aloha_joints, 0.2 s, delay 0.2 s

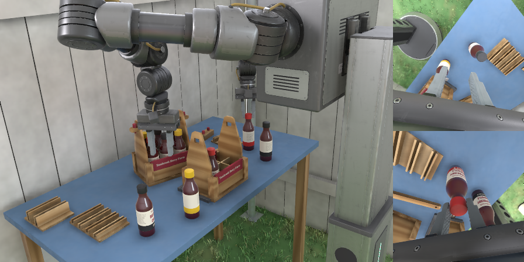R joints 86 41 -121 83 -55 16 5, 501 -340 164, -16 20 -97, -79 -61 0, 31. L joints 106 49 -126 137 -66 -10 -71, 359 320 281, -1 0 -100, 89 45 -1, 42. Torso joints 926. Base. Camera -395 1000 741, 62 -69 -37, -76 -65 -5
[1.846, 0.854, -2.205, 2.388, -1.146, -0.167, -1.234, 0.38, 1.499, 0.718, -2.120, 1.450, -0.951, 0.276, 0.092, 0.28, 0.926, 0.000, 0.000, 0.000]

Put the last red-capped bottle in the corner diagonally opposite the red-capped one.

[1.846, 0.857, -2.206, 2.390, -1.146, -0.169, -1.234, 0.38, 1.527, 0.727, -2.113, 1.481, -0.976, 0.278, 0.100, 0.00, 0.926, 0.000, 0.000, 0.000]
